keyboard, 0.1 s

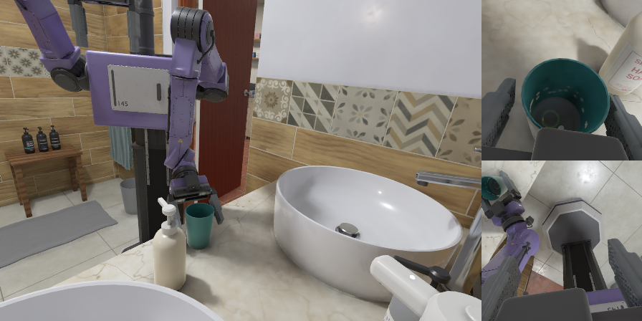R -281 -34 563, 0 100 0, -100 0 -7, 94. L -71 351 508, 41 50 -76, -88 0 -48, 94. Camera 413, 3 34 94, 100 -8 0

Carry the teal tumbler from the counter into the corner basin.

R> x40 L> x27
